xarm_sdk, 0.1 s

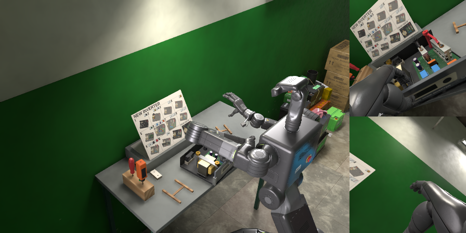R 538 -263 235, 91 3 -41, 41 -2 91, 96, tips 16 -22 117, 21 116 118, 4 117 119, -13 117 115, -29 114 95. L 297 22 99, 9 -4 -100, -98 -17 -8, 18, tips 15 -30 124, 24 -63 125, 6 -64 125, -9 -40 66, -21 -38 58. Base. Camera -476 1190 1375, 59 -57 -57, -70 -71 -1
right.set_servo_cartesian([538.4, -262.7, 235.5, 113.9, -1.8, 90.9])
right.set_gripper_position(850)
right.move_thumb(15.5, -22.4, 117.3)
right.move_index(21.1, 115.7, 118.2)
right.move_middle(4.3, 116.6, 119.5)
right.move_ring(-12.5, 117.2, 115.4)
right.move_little(-28.5, 114.0, 95.2)
left.set_servo_cartesian([297.4, 22.2, 99.0, -175.5, -3.3, -80.2])
left.set_gripper_position(164)
left.move_thumb(15.0, -30.0, 124.2)
left.move_index(23.8, -63.3, 125.2)
left.move_middle(6.3, -63.7, 125.2)
left.move_ring(-9.5, -39.8, 65.8)
left.move_little(-21.2, -38.0, 58.0)
base.move(0.0, 0.0, 0.0)

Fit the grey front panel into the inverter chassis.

right.set_servo_cartesian([538.4, -262.8, 235.5, 113.9, -1.8, 90.9])
right.move_thumb(15.0, -22.3, 117.0)
right.move_index(21.2, 115.7, 118.1)
right.move_middle(4.2, 117.3, 119.3)
right.move_ring(-12.7, 117.3, 115.6)
right.move_little(-28.5, 114.0, 95.3)
left.set_servo_cartesian([297.5, 22.7, 105.1, -175.5, -3.3, -80.2])
left.set_gripper_position(159)
left.move_thumb(15.1, -30.1, 124.2)
left.move_index(23.8, -63.8, 125.7)
left.move_middle(6.3, -63.6, 125.2)
left.move_ring(-9.6, -39.8, 66.1)
left.move_little(-20.9, -38.0, 58.0)
